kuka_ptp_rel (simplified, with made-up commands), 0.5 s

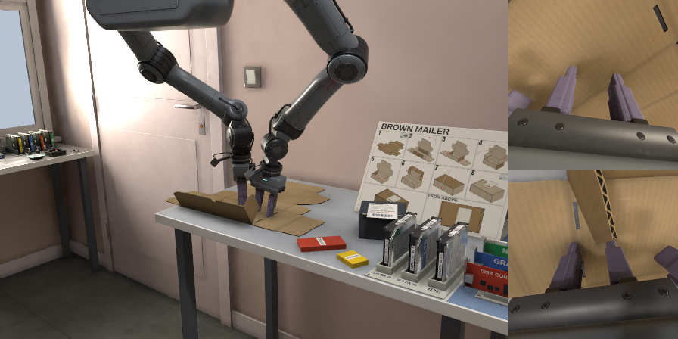R joints 43 23 -103 77 -37 -25 133, 323 -71 822, 0 20 -98, 4 98 20, 34. L joints 44 9 -95 58 -52 -31 69, 384 40 828, 1 -1 -100, 87 49 1, 44. Torso joints 669. Base. Camera -906 -747 1307, 84 48 -25, 49 -87 -3

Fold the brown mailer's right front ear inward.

R: PTP_REL {A1 3.21, A2 -8.08, A3 0.11, A4 -9.84, A5 -8.80, A6 -0.37, A7 3.73}
R: GRIP(50.2)
L: PTP_REL {A1 -1.05, A2 20.04, A3 -4.01, A4 19.44, A5 15.37, A6 -4.56, A7 0.97}
L: GRIP(0.0)
SET_torso({t1 0.9})
